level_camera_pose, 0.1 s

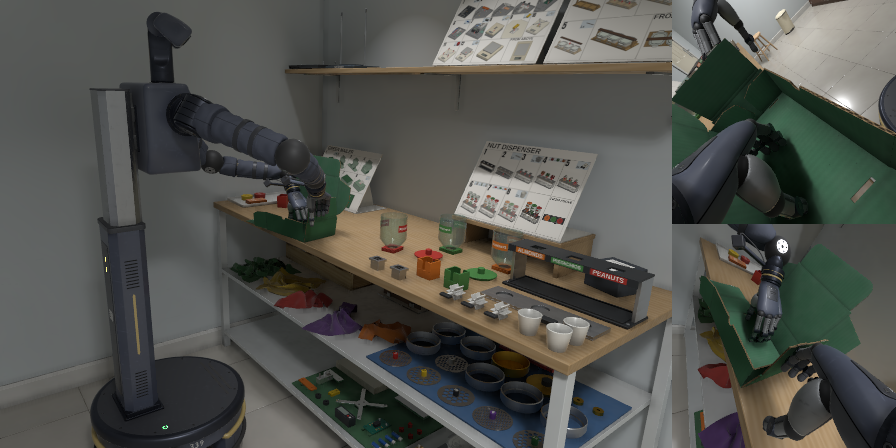R -70 467 1804, -3 98 19, 13 -18 97, 64, tips 15 7 124, 21 87 125, 4 86 125, -13 87 121, -26 84 111. L -148 558 2016, 2 100 0, -49 0 87, 75, tips 16 0 124, 21 -91 125, 4 -90 125, -12 -92 122, -27 -94 108. Base. Camera 1354, 1 26 97, 100 -2 0
R482617701497598519513482597064t500500500i500500500m500500500r500500500l500500500 L463639754502600500451500587075t500500500i500500500m500500500r500500500l500500500 B500500500

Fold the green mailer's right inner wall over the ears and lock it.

R485616703497599514499486599064i500500501l500502499 L462643754501600500452500587073t499497500m500499501
